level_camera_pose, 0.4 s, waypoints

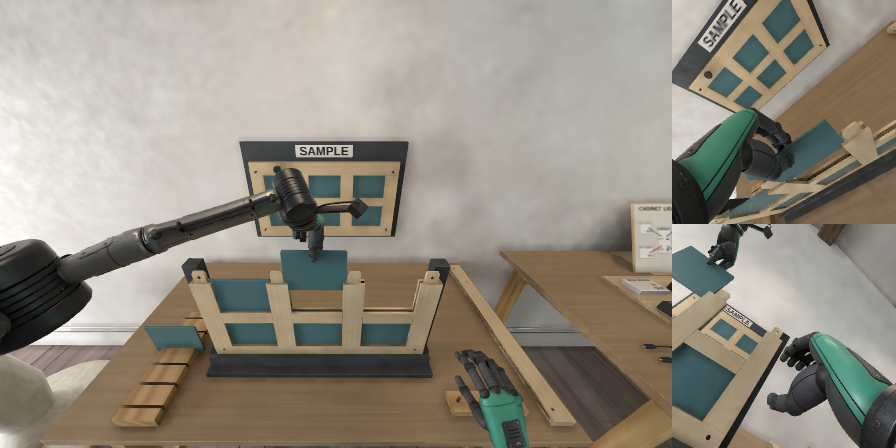R 277 520 282, -12 26 96, -7 -97 25, 51, tips 15 13 125, 21 80 125, 4 80 125, -13 80 122, -27 82 109. L -51 317 433, -4 100 3, -5 3 -100, 2, tips 15 -37 124, 24 -54 125, 7 -54 126, -10 -43 55, -22 -42 51. Base. Head 0 28. Camera 1492, 0 48 88, 100 0 0
R569630320488526596493403525051t500500500i500500500m500500500r500500500l500500500 L487579358496600503495503400002t500500500i500500500m500500500r500500500l500500500 B500500500 E500500

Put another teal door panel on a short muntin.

R569630320488526596493403525052t500500499 L487595358497600504495504400000t501492497i499505499m499505498r500501500l501500501
